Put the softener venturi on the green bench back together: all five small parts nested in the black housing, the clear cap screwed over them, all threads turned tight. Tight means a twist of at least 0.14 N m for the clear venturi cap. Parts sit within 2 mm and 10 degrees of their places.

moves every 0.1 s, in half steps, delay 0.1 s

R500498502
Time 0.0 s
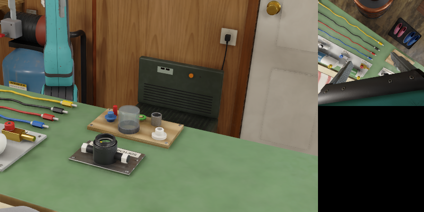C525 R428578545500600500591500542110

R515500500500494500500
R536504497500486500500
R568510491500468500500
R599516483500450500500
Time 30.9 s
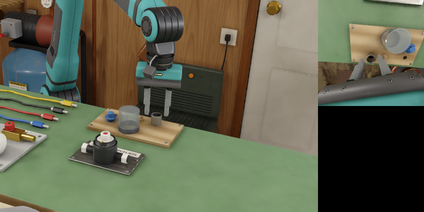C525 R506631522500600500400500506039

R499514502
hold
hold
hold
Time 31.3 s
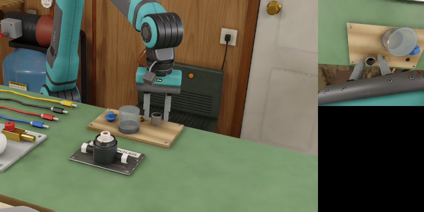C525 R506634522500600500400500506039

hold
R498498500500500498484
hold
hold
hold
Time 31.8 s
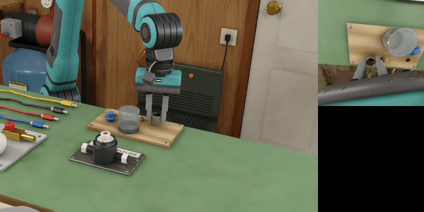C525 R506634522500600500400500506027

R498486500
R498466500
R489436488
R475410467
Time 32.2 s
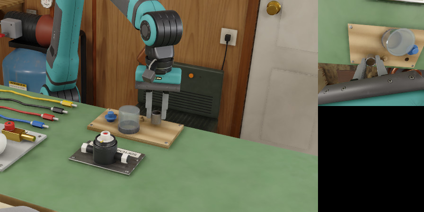C525 R506632522500600500400500506027

R458400439
R442406411
R432422394
R422438382
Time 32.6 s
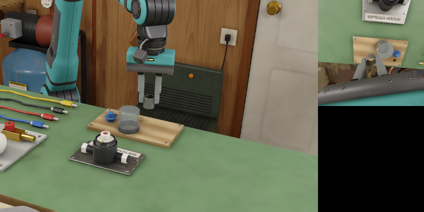C525 R498615509501600500400501506027

R416458375500500502500
R414474371
R417496379
R427516393
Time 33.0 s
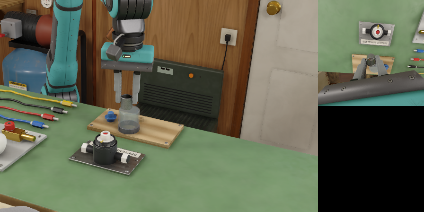C525 R485610489500600501400500505027

R447532421
R467538453
R487534481
R495522497
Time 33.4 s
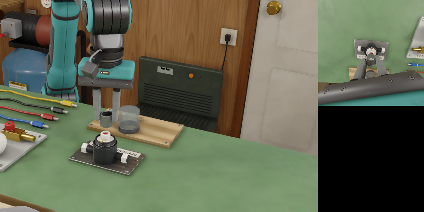C525 R478615478500600501400500505027

R500512500
R500504502
hold
hold
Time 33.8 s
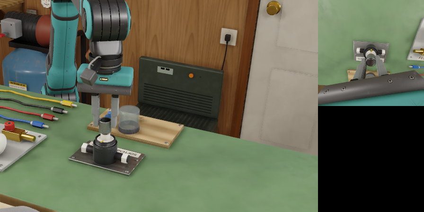C525 R478618478500600500400500506027

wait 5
R501496504
hold
hold
R500498502
R500502502
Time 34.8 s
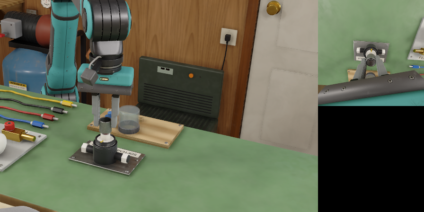C525 R478617478500600500400500506027

R500504502
R500506502
R500508502
R500508502
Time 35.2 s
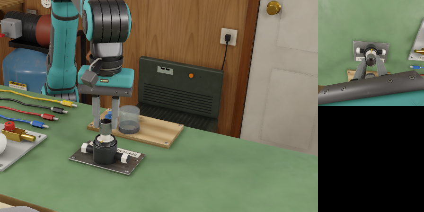C525 R478619478500600500400500506027

R500508502
R500508502
R499508502
R499508502
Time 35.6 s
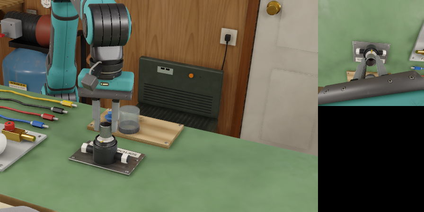C525 R478620478500600500400500506027

R499508502
R500506502
R500504502
hold
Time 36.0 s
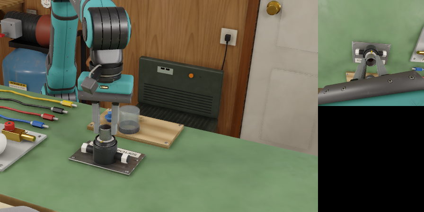C525 R478622478500600500400500506027

hold
R500498502500500500515
hold
hold
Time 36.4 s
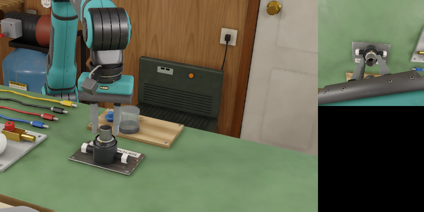C525 R478622478500600500400500506042

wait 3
R499494502
R499480502
R500462506
R498448525
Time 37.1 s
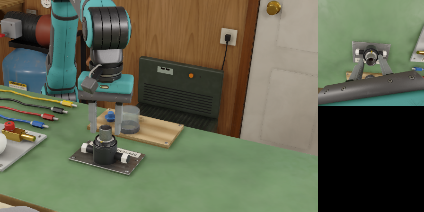C525 R478620478500600500400500506042

R499444552
R496452590
R496464623
R495484642
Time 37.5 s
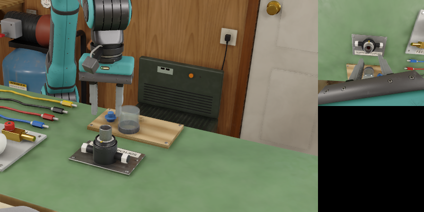C525 R478613490500600500400500506042

R497500649
R496524646
R496542637
R495562611
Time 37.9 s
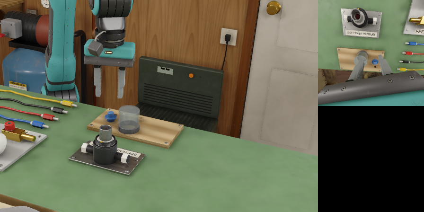C525 R477614511500600500400500506042

R496574580
R497570544
R500558523
R500534508
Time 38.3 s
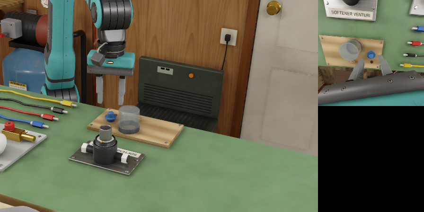C525 R477626523500600500400500506042

R501518504
hold
hold
hold
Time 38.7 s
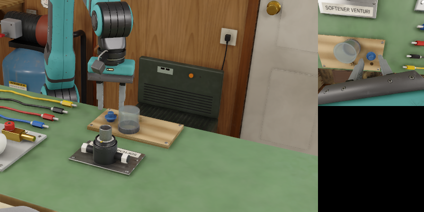C525 R477629524500600500400500506042

R499498502
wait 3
R499510502
R500520502
R500526502
R500520502
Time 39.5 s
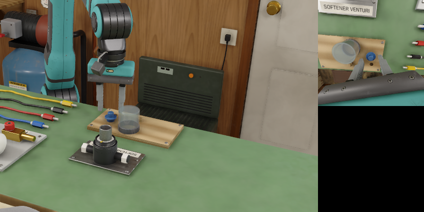C525 R477631524500600500400500506042

hold
R499504502500500498500
hold
hold
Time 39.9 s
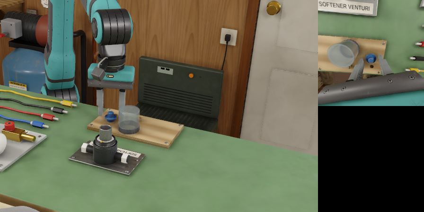C525 R477634524500600500400500506042

hold
R500498502500500500460
R500498502500500500460
R500498502500500500468
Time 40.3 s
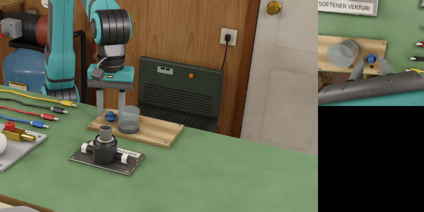C525 R477634524501600500400501506032

hold
R498494500
R498478500
R500458498
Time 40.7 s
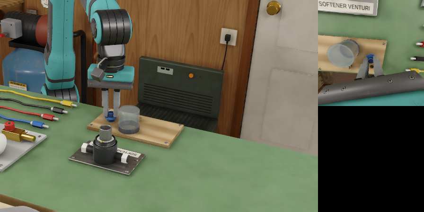C525 R477634524501600500400501506015

R500430484
R500410461
R501404430
R502408402
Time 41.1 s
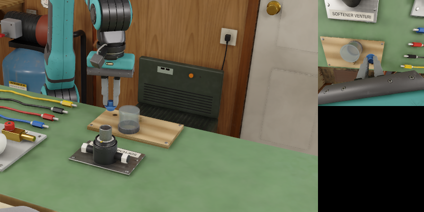C525 R477621519501600500400501505015

R503422382
R502434371
R502450363
R502466363
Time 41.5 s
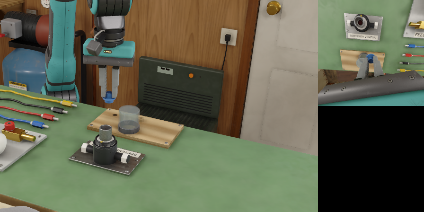C525 R478609498501600501400501505015

R503490373498500500500
R502512396
R503528431
R501534465
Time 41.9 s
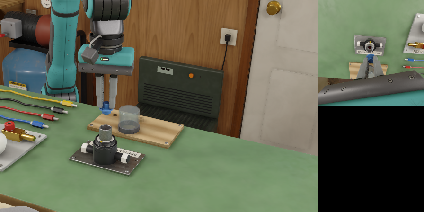C525 R478610480500600501400500505015

R499526488
R500516498
hold
R500502502
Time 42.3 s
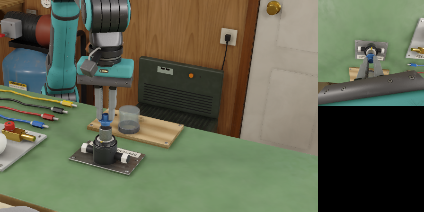C525 R478613478501600500400501505015

hold
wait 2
R499500502
R499502504
R499504504
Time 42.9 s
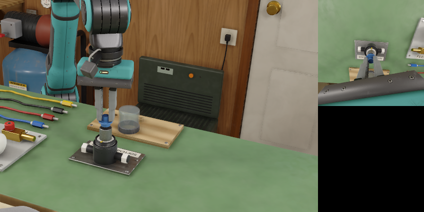C525 R478614478500600500400500505015

R501504504
R500506502
R500508502
R500508502
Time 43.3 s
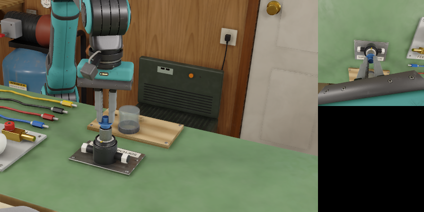C525 R478615478500600500400500505015

R500508502
R500508502
R499506502
R499504502
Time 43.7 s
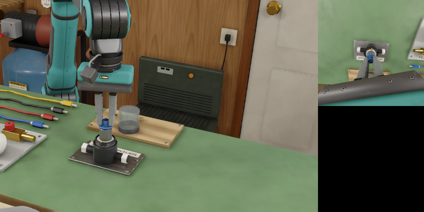C525 R478617478501600500400501505015

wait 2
R500498502500500500540
R500498502500500500540
R500498502500500500540
R500498502500500500540
